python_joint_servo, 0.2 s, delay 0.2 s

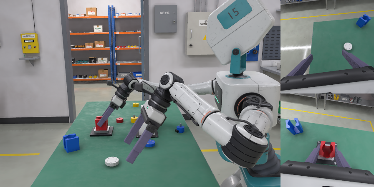R joints 76 16 -59 72 -135 80 37, 705 -83 58, 60 10 -79, 16 -99 0, 56. L joints 95 74 -70 124 -105 95 62, 472 353 130, 52 13 -84, 25 -97 0, 128. Torso joints 254. Base. Camera 310 1148 521, 15 -96 -24, -99 -15 -2
right.servo_j([1.330, 0.273, -1.031, 1.251, -2.362, 1.402, 0.648])
right.gripper.move(0.056)
left.servo_j([1.650, 1.284, -1.216, 2.171, -1.826, 1.661, 1.076])
left.gripper.move(0.128)
torso.move(0.254)
base.move(0.000, 0.000, 0.000)

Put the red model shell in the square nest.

right.servo_j([1.318, 0.278, -1.036, 1.257, -2.368, 1.391, 0.653])
right.gripper.move(0.044)
